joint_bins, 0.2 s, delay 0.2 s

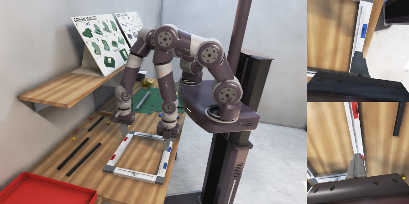R joints -24 52 9 97 0 22 138, 441 -26 75, 0 1 -100, 91 -42 0, 0. L joints -24 32 31 131 -1 -14 91, 251 99 72, -1 0 -100, -91 41 1, 0. Torso joints 827. Base. Camera 479 842 681, -18 -88 -44, -98 18 4

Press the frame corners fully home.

128 128 128 128 128 128 127 0 128 128 128 128 129 128 128 0 128 135 167 128
